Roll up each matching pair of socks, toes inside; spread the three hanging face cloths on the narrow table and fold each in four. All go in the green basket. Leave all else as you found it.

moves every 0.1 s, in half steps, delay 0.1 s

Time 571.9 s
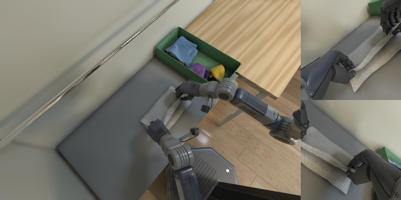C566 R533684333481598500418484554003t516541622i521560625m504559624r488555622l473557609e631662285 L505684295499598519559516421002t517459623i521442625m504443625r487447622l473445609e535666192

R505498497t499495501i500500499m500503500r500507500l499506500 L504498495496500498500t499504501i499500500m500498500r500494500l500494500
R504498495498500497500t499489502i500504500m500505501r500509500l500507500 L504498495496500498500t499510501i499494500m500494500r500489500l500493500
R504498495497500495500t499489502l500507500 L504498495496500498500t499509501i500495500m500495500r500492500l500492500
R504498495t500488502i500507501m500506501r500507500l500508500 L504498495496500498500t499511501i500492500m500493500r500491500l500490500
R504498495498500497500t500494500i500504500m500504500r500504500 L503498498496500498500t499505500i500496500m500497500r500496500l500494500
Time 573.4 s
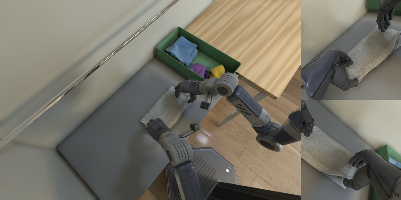C566 R535679332494599492417499555048t515516624i521578625m504578625r488579622l472581610e610666277 L507679293508600506560501420048t515485624i521422625m504422625r487421622l472419610e536666203

R497460499493500490500t500496500i500504500m500504500r500504500l500504500 L497458502491500494500t500504500i500496500m500496500r500496500l500496500
R497458507493500490500 L489458502491500494500
R496458515494498492500e383470495 L483460504491500494500
R495462521498500494500e407470510 L482464505494500495500
R494470516499500496500e437476514 L485470506496500498500
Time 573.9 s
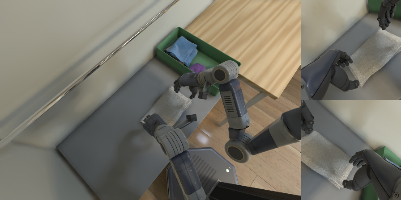C566 R534668335502599487417509555055t515512624i521582625m504582625r488583622l472585610e577660271 L503667294514599499560491420055t514488624i521418625m504418625r487417622l472415610e537665220

R497478509498500497500e460482515 L489478502497500499500
R499486506 L496488501
L499496498
hold
hold
R500500493500496500500 L495498496
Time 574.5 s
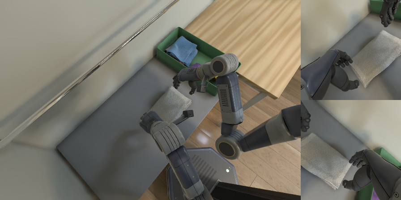C566 R534665336503599486417510555055t515512624i521582625m504582625r488583622l472585610e572658273 L502665294514599498560490420055t514488624i521418625m504418625r487417622l472415610e537664224

R498500489500490500500 L489498491
R496500483501484502500 L482496484
R493500478501478502500i500499500m500499500r500499500l500499500 L476494480503500501500
R489498473501474502500 L471492476
R487498470500472500500 L468492474502500503500
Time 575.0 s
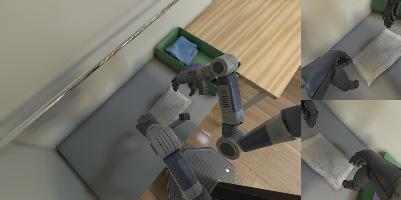C566 R532665332504599487410509542055t515512624i521582625m504582625r488583622l473584610e573658273 L497664291514599499560491420055t514488624i521418625m504418625r487417622l472415610e536664223

R486500469500470500500t500501500 L468494474
R484500470501470502500 L468494474501500502500
R482500471501470502500 L469494475503500501500e499498506
R481500469501470502500t500501500i500499500r500499500l500499500 L470492477503500501500
R481500469501470502500 L471492479502500503500
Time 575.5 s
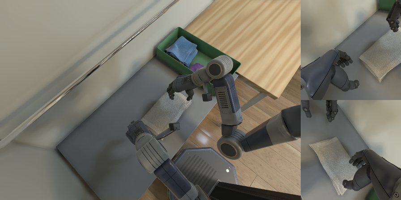C566 R528666324507599490401509515054t515512624i521581625m504581625r488582622l473584610e574659273 L488663284512599501560493420055t514488624i521418625m504418625r487417622l472415610e535664224

R479500469501470502500t500501500 L470494477502500503500
R477500470501470502500m500499500e486492497 L473494478
R475502471501470502500t500501500 L474494479503500501500
R475502471499470503500 L474494479
R475502471498470501500t500501500i500499500r500499500 L475494481501500502500
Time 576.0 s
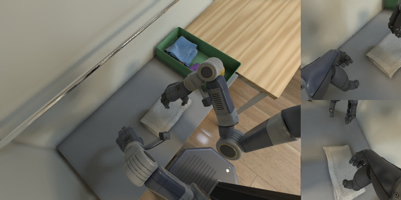C566 R521666316508599493401507486052t515513624i521581625m504581625r488581622l473583610e571657273 L479661278511599503560496420055t514488624i521418625m504418625r487417622l472415610e532663225

R474506472500470500500 L476494483501500502500
R472510473500470500500t500501500l500499500 L478496481501500502500
R471514471499470503500m500499500 L478496481501500502500
R468518471499470503500t500501500 L479494483501500502500
R466522472498470501500 L480494485501500502500
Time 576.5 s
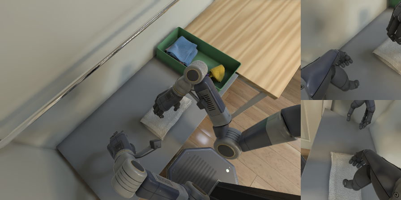C566 R513669308509599495410506457051t515514624i521580625m504580625r488581622l473582610e569656273 L472660273510599504560497420055t514488624i521418625m504418625r487417622l472415610e530663227

R465526473498470501500t500501500r500499500 L480496485501500502500
R464528472499472503500i500499500 L480496485501500502500
R464530472499472503500 L480496485
R466528475498474501500e479486502 L482496488503500501500
R469524480498476501500m500499500l500499500e478486500 L486496490
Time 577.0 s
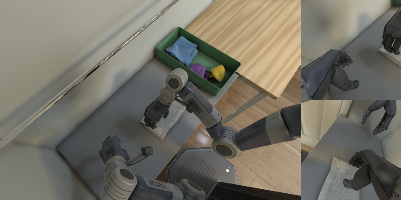C566 R502678300510599497427505432049t515515624i521579625m504580625r488580622l473582610e565653274 L466659269509599506560499420055t514488624i521418625m504418625r487417622l472415610e527662229

R477518484501482502500 L493498493
R486512490501490502500 L497498495
R494504495 L498498497
R501500497498498501500
hold
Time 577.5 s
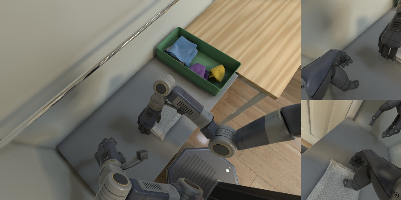C566 R498681297510600498434505425049t515515624i521579625m504579625r488580622l473581610e562652274 L464659268509599506560500420055t514488624i521418625m504418625r487417622l472415610e526661230

hold
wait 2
R503498501 L504498499
R504498502 L506498501
hold
hold
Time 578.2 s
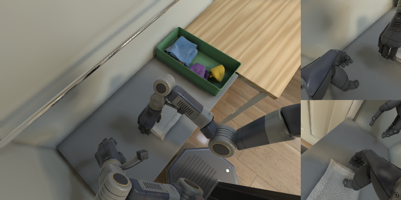C566 R498681297509600497434504425049t515515624i521579625m504579625r488580622l473581610e563652275 L464659268509599506560500420055t514488624i521418625m504418625r487417622l472415610e526661230

R502500499
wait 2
R502502499
R503508501
R503512501
R502512499
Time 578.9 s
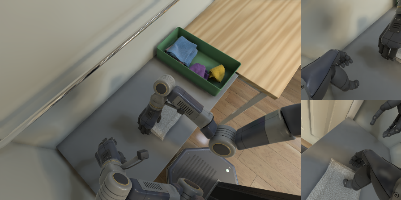C566 R498683297510600498434504425049t515515624i521579625m504579625r488580622l473581610e563653275 L464659268509599506560500420055t514488624i521418625m504418625r487417622l472415610e526661230

R502514499
R502516499
R503516501
R503512501
R502508499
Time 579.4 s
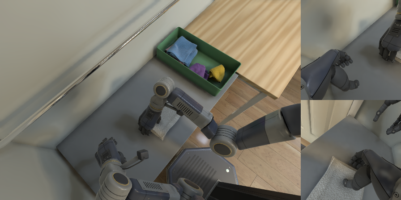C566 R498687297510600497434504425049t515515624i521579625m504579625r488580622l473581610e564654275 L464659268509599506560500420055t514488624i521418625m504418625r487417622l472415610e526661230

Rt500499500
hold
hold
R507504503t500503500i500499500m500499500r500494500l500494500
R509504506t500508499i500496500m500498500
R510506508t501513498i500493499m500496499r500494500
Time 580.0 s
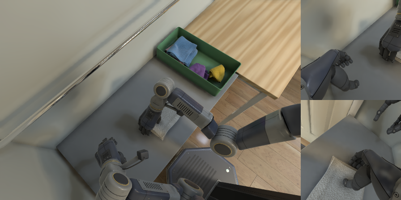C566 R498687298509600498434504425045t515517624i521578625m504578625r488575622l473577610e565654275 L464659268509599506560500420055t514488624i521418625m504418625r487417622l472415610e526661230

R509506506t501517497i500491499m500494499l500498500
R509504506t501515497i500492499m500494499r500497500l500497500
R508504504t500512498i500493499m500495500r500496500l500496500
R507502503t500508499i500494499m500495500r500495500l500495500
R508502504498500501500t500506499i500495499m500495500r500495500l500495500
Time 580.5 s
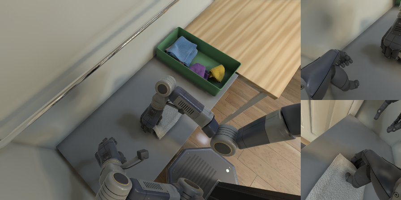C566 R500687300509600498434504425018t516535621i521567624m504570624r488570622l473571610e565654276 L464659268509599506560500420055t514488624i521418625m504418625r487417622l472415610e526661230

R508502504t500505500i500495500m500496500r500496500l500496500
R507502503t500505499i500495500m500496500r500496500l500496500
R507502503t500505499m500496499r500496500l500497500
R507502503t500506499i500494499m500496500r500496500l500496500
R505502504m500496500r500496500
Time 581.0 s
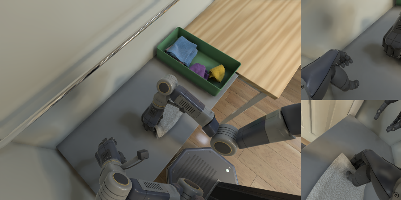C566 R501687301509600497434504425009t515540621i521562624m504564624r488563622l473565610e566654276 L464659268509599506560500420055t514488624i521418625m504418625r487417622l472415610e526661230

R505502504t501505499i500494499m500496500l500497500
R506504501499500503500t501506498i500494498m500496499r500497500l500497500
R506504501t501506498i500493498m500496499r500497500l500497500
Rt501507498
hold
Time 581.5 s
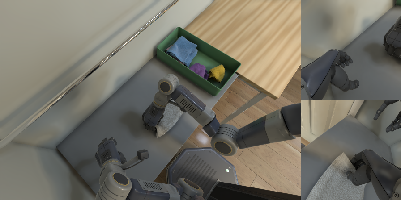C566 R501687301507600497434502425006t515541621i521561624m504561625r488558622l473560610e566655276 L464659268509599506560500420055t514488624i521418625m504418625r487417622l472415610e526661230

Rm500496499l500499500
Ri499493498r500498499
R504502502t501507498
Rl500499500
R503502501i500492498r500499500
Rr500499500
Rt501508497m501496498l499499500
hold
Rm500496499r500499500
Rm500496499
hold
R506498501i500492498r500499500
R507492503498502501500t501509497l500499500
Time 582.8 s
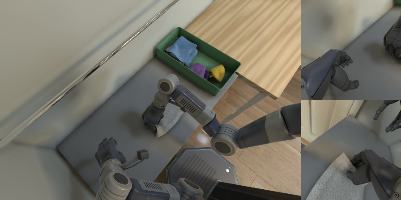C566 R501687301508600497434502425005t515540622i521560625m504560625r488557622l472559610e566655276 L464659268509599506560500420055t514488624i521418625m504418625r487417622l472415610e526661230

R508482504495502503500m500496499
R507474507493502505500i499492498m500496499r500498500
R510466510493502507500t501510497
R516462513491500508500l500499500
R520464518491500508500i500492497m500496498r500499500
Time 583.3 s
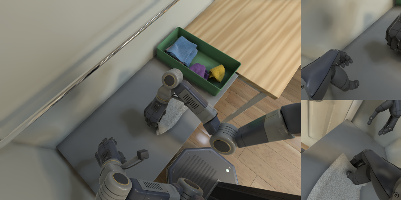C566 R504678304501599489433493426004t515541622i521559625m504559625r487555622l472557610e565654278 L464659268509599506560500420055t514488624i521418625m504418625r487417622l472415610e526661230

R520468523493500507500t501511496i500491497r500498500l500498500e487490509
R524472525493500507500m500495498e489492512
R525474529491500508500e514508539
R529480531491500508500t501511496e540522562
R531486532490500507500e547522562
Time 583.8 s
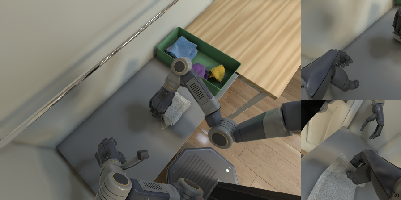C566 R509672311495598483434483427003t515541622i521559625m504559625r487554622l472556610e568655286 L464659268509599506560500420055t514488624i521418625m504418625r487417622l472415610e526661229

R532492529488500508500e542516551
R530498530490500510500e537512540
R530506530491500508500e533508533
R529512531491500508500e528506530
R529516531491500508500e524504525
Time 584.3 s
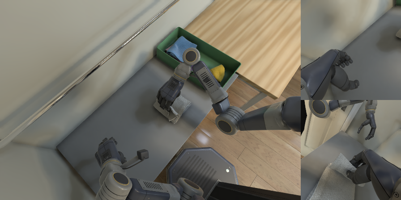C566 R517672320487595473436471429003t516541622i521560625m504559625r487554622l472556610e578659297 L464659268509599506560500420055t514488624i521418625m504418625r487417622l472415610e526661230

R528516530491500508500e522502521
R526520528493500507500e520500518
R525524526495500503500e516500516
R522526521497500502500
R516526516
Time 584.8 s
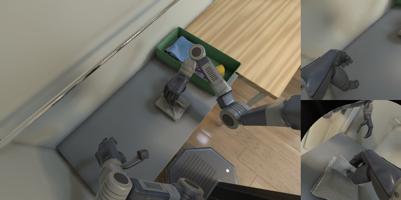C566 R523678327482593467437463431003t516541622i521560626m504559625r487554622l472556610e583659302 L464659268508599506560500420055t514488624i521418625m504418625r487417622l472415610e526661229

R511522509
R508516504500500500500
R504508502
R502502499
hold
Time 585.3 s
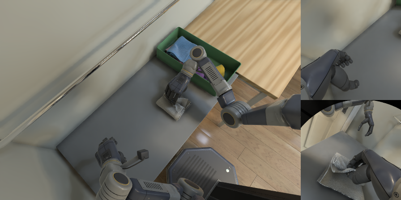C566 R525682329482593467437463431003t516541622i521560626m504559625r487554622l472556610e584659302 L464659268508599506560500420055t514488624i521418625m504418625r487417622l472415610e526661229

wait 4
R501500497
hold
hold
hold
R502500499t501510497
R503500501502500499500t501508497i499492497m500496499
R504500502
R504498502502500499500t500504499i499494498m500497499r500502500l500502500
R504498502503500498500t500496501i500499500m501501500r500506500l500506500
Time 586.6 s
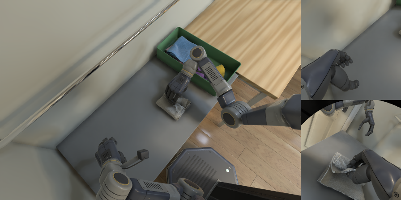C566 R525682329482593468437464431003t515541622i521560625m503559625r487554622l472556610e584659302 L464659268508599506560500420055t514488624i521418625m504418625r487417622l472415610e526661229

R504498502t500489502i500504500m501505500r500508499l499510500
R504498502503500498500i500503500m500504500r500507500l500506500
R504498502503500498500t500487501i500508500m500508500r500509500l500508500
R504498502503500498500t500495500i500503500m500505500r500504500l501504500
R504498502503500498500t500493500i500506500m500507500r500507500l500508500
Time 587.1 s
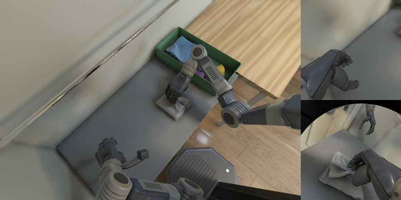C566 R526682330484594470436467430022t515528624i521565626m504565625r487565622l472566610e584659303 L464659268508599506560500420055t514488624i521418625m504418625r487417622l472415610e526661229

R504496502504500495500t500498500i500503500m500502500r500504500l500504500
R503496501504500495500t500494500i500507500m500506500r500507500l500507500
R503494501503500498500t500497500i500503500m500503500r500504500l500503500
R503494501503500498500t500493500i500506500m500507500r500507500l500507500e506500505
R503492501505500497500t500497500i500503500m500503500r500503500l500503500e507500507
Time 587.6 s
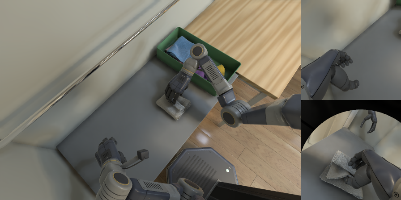C566 R527681331488596474435472429037t515521624i521573626m504573625r487573622l472575610e584659303 L464659268508599506560500420055t514488624i521418625m504418625r487417622l472415610e526661229

R502488499507500493500t500493500i500507500m500506500r500507500l500507499e505500507
R499482496510500490500t500497500i500503500m500502500r500503500l500502499e504498509
R499472496514500488500t500493500i500507500m500507500r500507500l500506500e510496518
R498464497515500487500t500497500i500503500m500503500r500502500l500502500e511492527
R495462493516500484500t500495500i500505500m500505500r500504500l500503500e508490529
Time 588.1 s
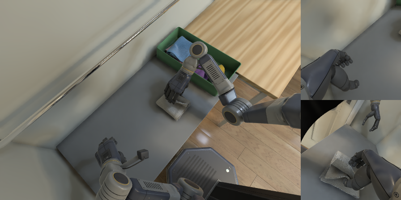C566 R527676331496599483434485427051t515514624i521580626m504580625r487581622l472583609e586658307 L464659268508599506560500420055t514488624i521418625m504418625r487417622l472415610e526661229

R491464487518500483500l500503500e502488528
R485470481516500484500l500503500e496488522
R481474476514500488500r500501500e490490517
R483480478510500490500e487490513
R487486485507500493500e490492510
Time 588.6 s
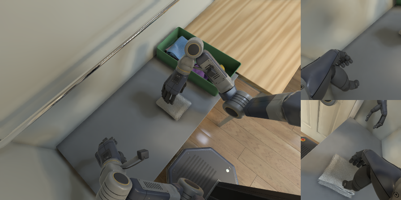C566 R524668328510600498433505426058t515511624i521583626m504583625r487583622l472586609e585656313 L464659268509599506560500420055t514488624i521418625m504418625r487417622l472415610e526661230

R494492492505500497500
R499498496
hold
hold
R497504495500500500500
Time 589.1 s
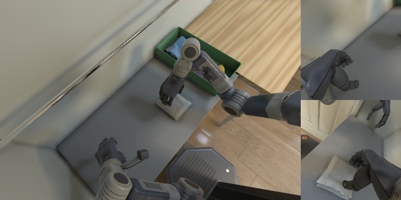C566 R523667326512599501433509426058t515511624i521583626m504583625r487583622l472586609e584655313 L464659268508599506560500420055t514488624i521418625m504418625r487417622l472415610e526661230

R492512488502500499500i500499500l500499500
R486520483503502498500
R482526481503502498500t500501500i500500499
R481530479505502497500i500499500m500499500
R481532479505502497500r500499500
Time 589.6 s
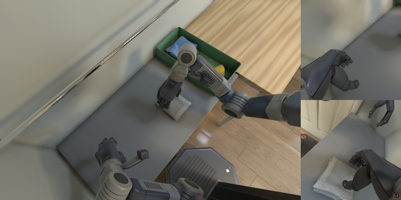C566 R518673322515599504432513428057t515511624i521583625m504583625r487583622l473585609e584656310 L464659268508599506560500420055t514488624i521418625m504418625r487417622l472415610e526661230

R483532482506502498500
R488530486506502498500r500498500l500499500
R494528492505502497500t500505500i500498500m500499500
R499526496503502498500t500503500m500497500r500498500l500498500
R501524497t500505500i500497500m500498500l500498500
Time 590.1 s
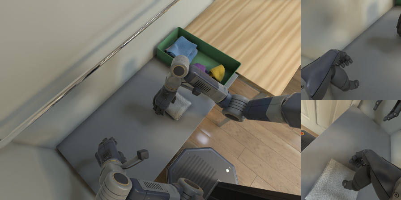C566 R515682319518598508431518429052t515514624i521581626m504582625r487581622l473584609e585658308 L464659268508599506560500420055t514488624i521418625m504418625r487417622l472415610e526661230

R502524499502500499500t500501500m500497500r500497500l500497500
R502518499t500505500i500497500m500499500r500498500
R502508499502500499500t500502500i500497500m500497500r500497500l500497500
R503502501t500503500m500499500r500494500l500494500
R503502501502500499500t500508498i500495499m500497499r500494500l500494500
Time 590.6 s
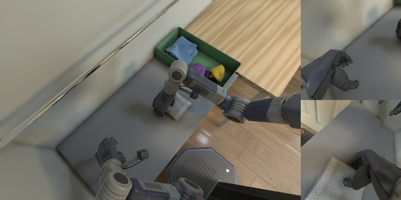C566 R515686320519598509432520430046t515517625i521577626m504578625r487578622l473580609e586658307 L464659268508599506560500420055t514488624i521418625m504418625r487417622l472415610e526661230

R504500502503500498500t500501500i500499500m500499500
R504500502503500498500t500505500i500497500m500498500r500496500l500497500
R506500501503500498500t500501500i500498500m500498500r500499500l500499500
R506500501503500498500t500503500i500495500m500495500r500498500l500498500
R504500502503500498500
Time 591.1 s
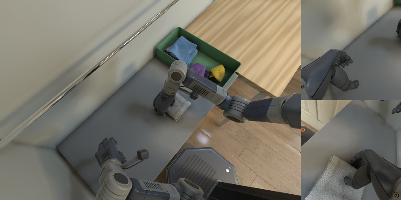C566 R516686320521597512432523430037t515522624i521573625m504576625r487572622l473574609e585658307 L464659268509599506560500420055t514488624i521418625m504418625r487417622l472415610e526661230

R504500502504500495500t500503500i500495500m500496500r500496500l500496500
R504500502505500494500m500495500
R504498502505500494500t500503500i500496500r500496500l500496500
R506498501505500494500m500495500
R507500503507500495500t500503500i500496500m500495500r500496500l500496500
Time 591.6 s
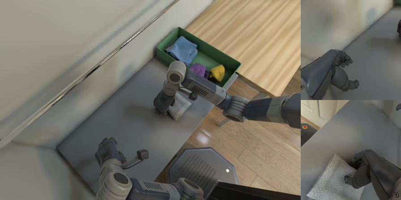C566 R517686321526595516433530432027t515525624i521567625m504569625r487567622l473569609e584658308 L464659268509599506560500420055t514488624i521418625m504418625r487417622l472415610e526661230

R504500502508500494500t500503500i500496500m500495500
R504498502509500492500t500504500i500495500m500495500r500495500l500496500
R504498502510500490500t500504500
R503500501510500490500t500505500i500495500m500495500r500495500l500496500
R503500501509500492500t500506500
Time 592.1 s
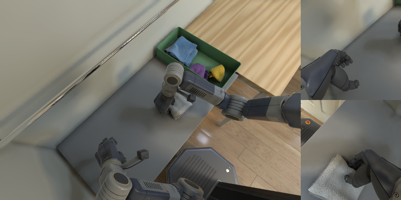C566 R518686322533591524436540435021t515527625i521563626m504563626r487562622l473564609e583657309 L464659268509599506560500420055t514488624i521418625m504418625r487417622l472415610e526661230

R503498501505500494500t500506500i500494500m500495500r500496500l500496500
R503498501504500495500t500507499i500495499
R503500501504500495500t500510498i500493498m500496499r500493499l500493500
R503500498503500498500t501517495i500489496m500494497r500493499l500493500
R503498498503500498500t501522493i499487496m500493497
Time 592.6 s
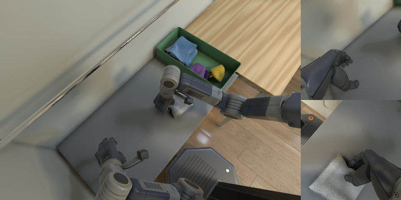C566 R519685323538588529439547437015t515529625i521560626m504559626r487556622l473557609e581656309 L464659268509599506560500420055t514488624i521418625m504418625r487417622l472415610e526661230

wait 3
Rt500518494i500489496r500498500l500499500
hold
hold
R502496499m501494497
R503492501
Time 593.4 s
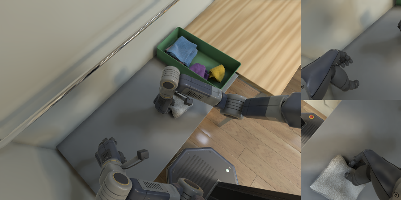C566 R519685323539587530439548437009t518533624i521557626m504558626r487552622l473552609e581656309 L464659268509599506560500420055t514488624i521418625m504418625r487417622l472415610e526661230

R503486501499500503500
R504482502499500506500
R505476504499500506500
R508472504496502505500
R510466508495504506500
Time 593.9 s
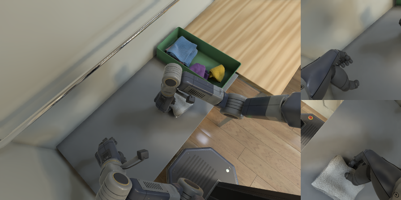C566 R520681324535589529437546437009t518533624i521557626m504558626r487552622l473552609e581656310 L464659268509599506560500420055t514488624i521418625m504418625r487417622l472415610e526661230

R511464512495506506500
R513460515495508506500
R516458516493510507500
R516458516493510507500e510490529
R516456516494510509500e520482544
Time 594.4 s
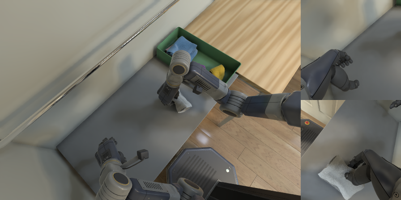C566 R523670327531593521430537439009t518534624i521558626m504558626r487552622l473552609e582654314 L464659268509599506560500420055t514488624i521418625m504418625r487417622l472415610e526661230

R517454518494516509500e524482542
R516452516494522509500e521484534
R517450515494524509500e520484533
R517448515494524509500e520482533
R515452514494522509500e518482529
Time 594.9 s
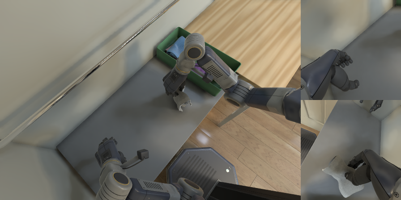C566 R527657332526596510417527451009t517534624i521558626m504558626r487552622l473552609e589649324 L464659268509599506560500420055t514488624i521418625m504418625r487417622l472415610e526661229

R513458513496518508500e515484526
R511468509496514505500e511488519
R506476505498508504500e506490513
R503486501499504503500e503494508
hold
